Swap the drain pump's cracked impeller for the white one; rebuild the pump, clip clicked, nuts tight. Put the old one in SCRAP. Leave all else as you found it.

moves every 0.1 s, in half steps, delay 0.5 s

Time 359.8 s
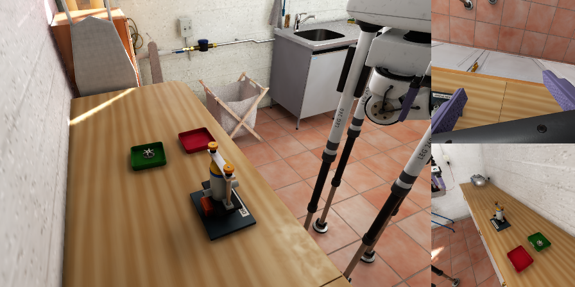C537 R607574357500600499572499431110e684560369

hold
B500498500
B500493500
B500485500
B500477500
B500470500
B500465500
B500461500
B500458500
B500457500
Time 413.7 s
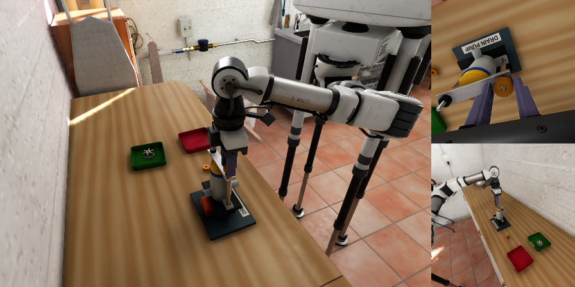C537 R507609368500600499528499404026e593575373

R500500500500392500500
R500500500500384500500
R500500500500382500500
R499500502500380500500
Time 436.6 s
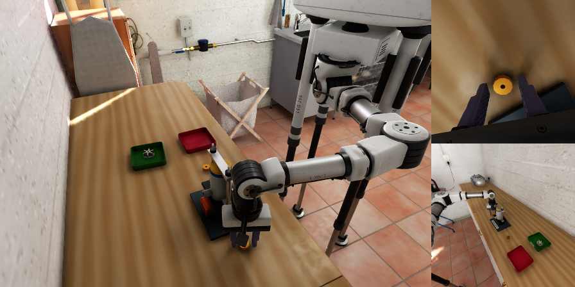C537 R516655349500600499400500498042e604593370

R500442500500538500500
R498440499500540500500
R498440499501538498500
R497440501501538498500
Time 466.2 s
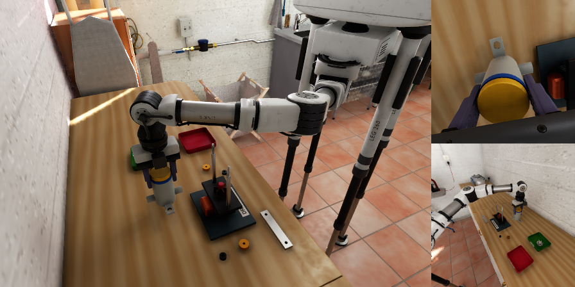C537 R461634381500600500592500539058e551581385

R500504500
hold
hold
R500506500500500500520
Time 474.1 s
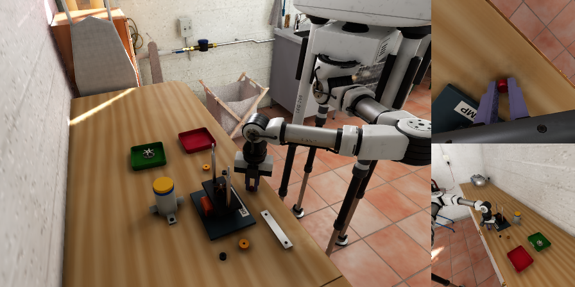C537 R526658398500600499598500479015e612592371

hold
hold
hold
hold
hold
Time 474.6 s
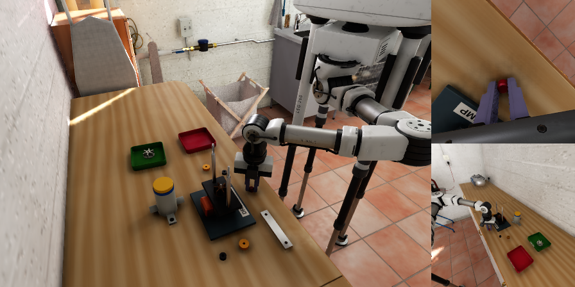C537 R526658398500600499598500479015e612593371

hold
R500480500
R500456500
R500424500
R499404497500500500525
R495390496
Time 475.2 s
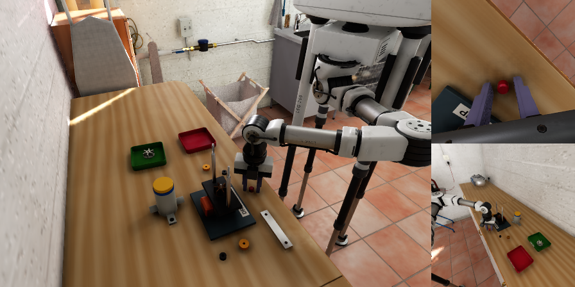C537 R526659398500600499598500479031e612593371

R491388492
R479390484
R467394475
R455402468500498500500
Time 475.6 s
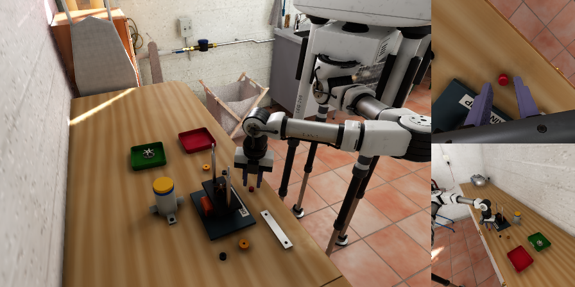C537 R526651398500600499598500479031e612589371

R447408462
R440416457
R437424453
R441444455
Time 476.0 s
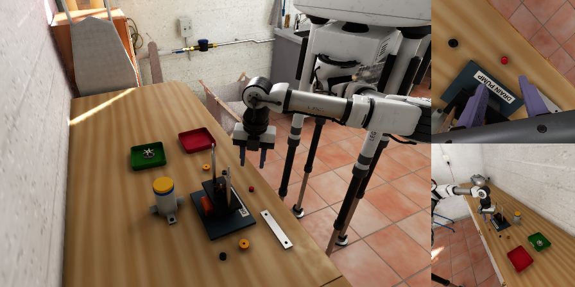C537 R524628397500600499598500479052e611578373

R446470459
R459514469
R472556479
R485590489500498500500
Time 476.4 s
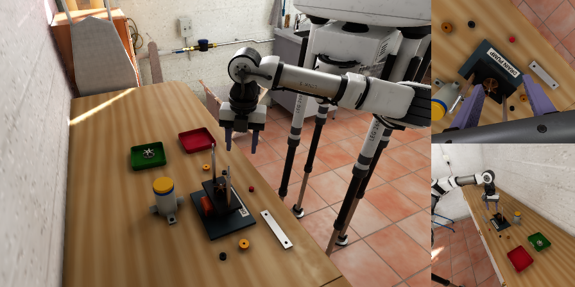C537 R514609389500600500598500480056e601570375

R495604496
R500600500
R502586501
R502564501
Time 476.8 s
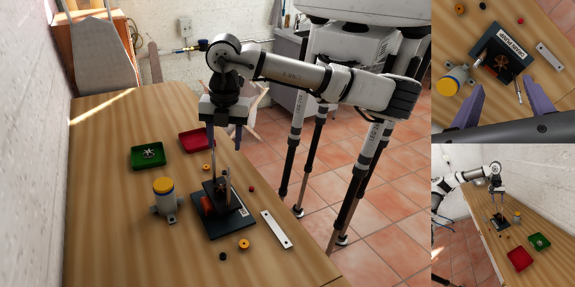C537 R504602382500600500598500480056e590567376

R500544500
R500522500
R499508502
hold
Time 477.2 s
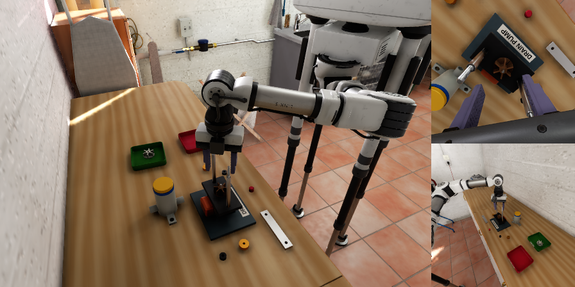C537 R502622380500600500598500481056e590576373

hold
hold
R501512498500498500500
R501526498
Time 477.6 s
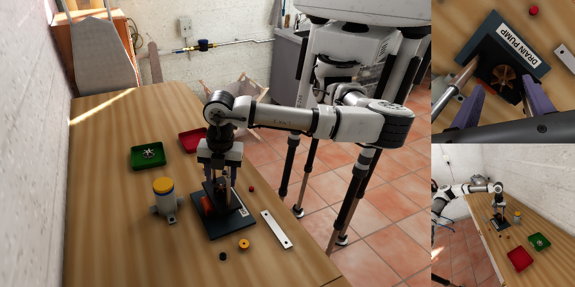C537 R502631380500600500598500481056e591581372

R501534498500498500500
R500530500
hold
R500506500
R500500500
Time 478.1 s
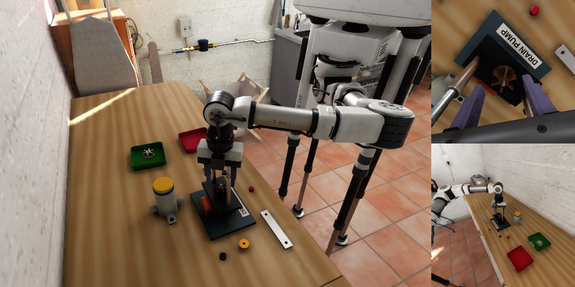C537 R502632380500600500598500481056e591581372

R500500500500500500460
R500500500500500500460
R500500500500500500460
hold
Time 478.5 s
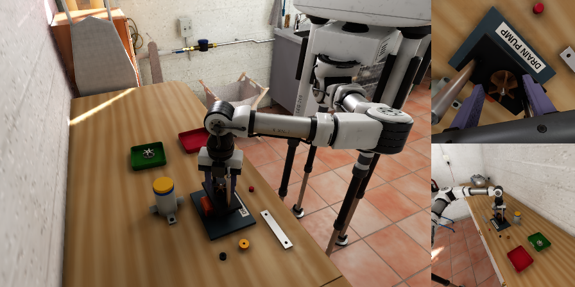C537 R502638380500600500598500482056e591584371

R500500500500500500460
R500500500500500500490
R500500500500500500490
R500500500500500500490
hold
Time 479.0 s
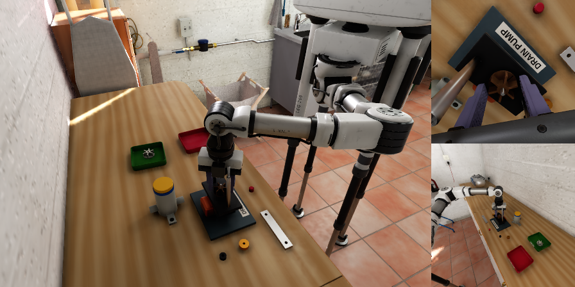C537 R502638380500600500598500482041e591584371

hold
hold
hold
R500494500
R500490500
R500484500
R500478500
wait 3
R502482501
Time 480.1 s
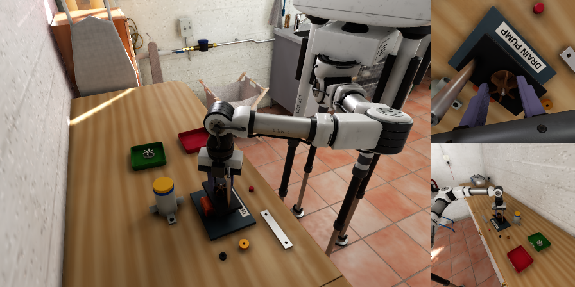C537 R502638380500600500598500482040e591584371

hold
hold
R500476500
R500462500
R500450500
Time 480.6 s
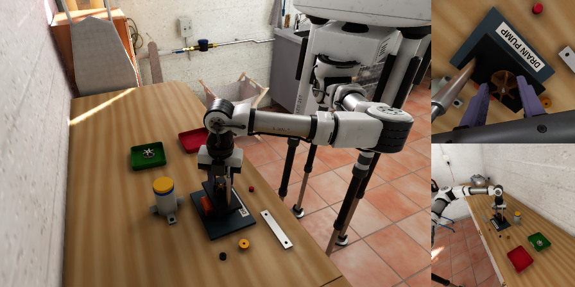C537 R502636380500600500598500482040e591583371

R500446500
R500444500
R502456501
R501458498
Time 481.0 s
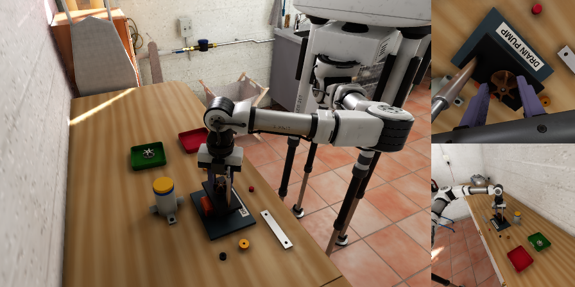C537 R502635380500600500598500482040e591582372

R500442500
R499414502
R497396507
R494404524
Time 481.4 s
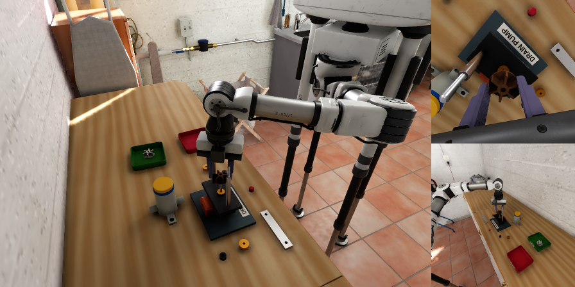C537 R502624380499600500598501482040e591578373

R487428545
R480466572
R475502594
R473530604
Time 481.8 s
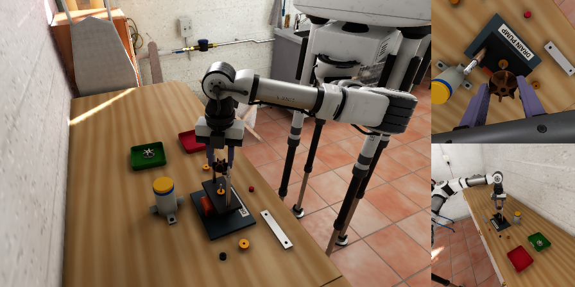C537 R502612380500600500598500482040e590572374

R472540605500498500500
R473544604
R472546605
R472546605e444496519
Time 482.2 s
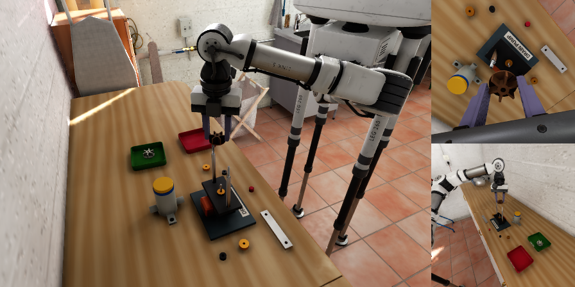C537 R499597388500600500598500482040e585564378

R473546604e437504521
R473544604e425530518
R473546604e420540520
R470546605
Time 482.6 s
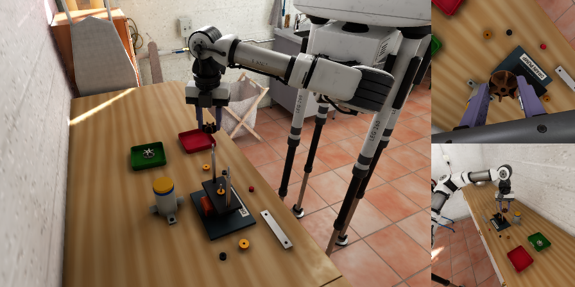C537 R494604409500600499599500483040e577564380

R471546603
R474550600
R475560594
R478576580
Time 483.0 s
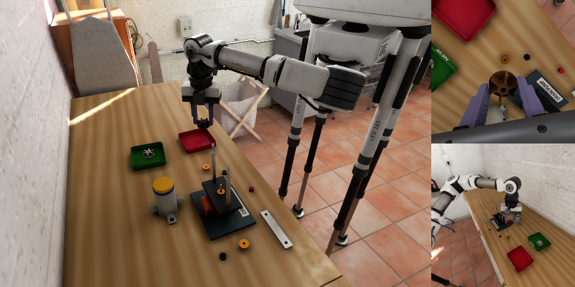C537 R488613430500600499599500483040e564566383

R484590563
R490600537500502500500
R496600520
R499586506
